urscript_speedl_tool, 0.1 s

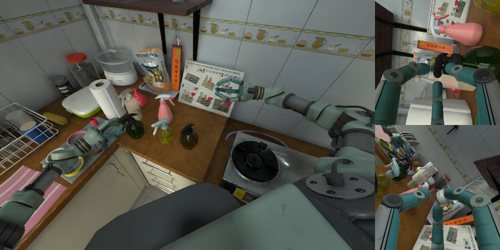R 140 373 538, -99 -1 16, 15 -37 92, 26, tips 0 -21 147, 18 10 146, -18 11 146. L -336 509 459, 62 0 79, 51 77 -40, 30, tips 0 23 147, 19 -12 146, -20 -11 146. Base. Head -22 49. Camera 673, 0 75 66, 100 0 0

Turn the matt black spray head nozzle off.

speedl(in_tool([0.000, 0.000, 0.000, 0.00, 0.00, 0.00]), a=5) # right
rq_move(208) # right
set_thumb([0.000, 0.000, 0.000]) # right
set_index([0.000, 0.000, 0.000]) # right
set_middle([0.000, 0.000, 0.000]) # right
speedl(in_tool([0.000, 0.000, 0.000, 0.00, 0.00, 0.00]), a=5) # left
rq_move(216) # left
set_thumb([0.000, -0.025, 0.000]) # left
set_index([-0.016, 0.011, -0.001]) # left
set_middle([0.021, 0.010, 0.000]) # left
set_base([0.000, 0.000, 0.00])
set_head([0.00, 0.00])
